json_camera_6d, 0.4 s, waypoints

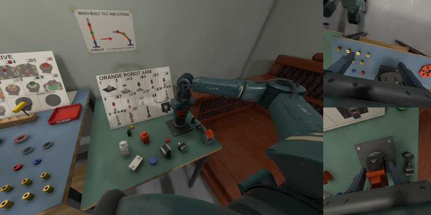R 102 53 591, 0 78 62, 93 -23 29, 55. L -456 193 145, 0 79 62, -93 23 -29, 110. Base. Head -22 38. Camera 483, 0 -79 -62
{"right": {"position": [0.102, 0.053, 0.591], "rotation": [-0.373, -0.579, 0.725, 0.928, -0.230, 0.294], "gripper": 0.055}, "left": {"position": [-0.456, 0.193, 0.145], "rotation": [0.375, 0.574, -0.728, -0.927, 0.232, -0.295], "gripper": 0.110}, "base": [0.000, 0.000, 0.000], "head": [-0.383, 0.667]}

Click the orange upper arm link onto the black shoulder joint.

{"right": {"position": [0.103, -0.035, 0.541], "rotation": [-0.562, -0.540, 0.626, 0.827, -0.362, 0.430], "gripper": 0.055}, "left": {"position": [-0.456, 0.193, 0.145], "rotation": [0.375, 0.574, -0.728, -0.927, 0.232, -0.295], "gripper": 0.110}, "base": [0.000, 0.000, 0.000], "head": [-0.381, 0.667]}
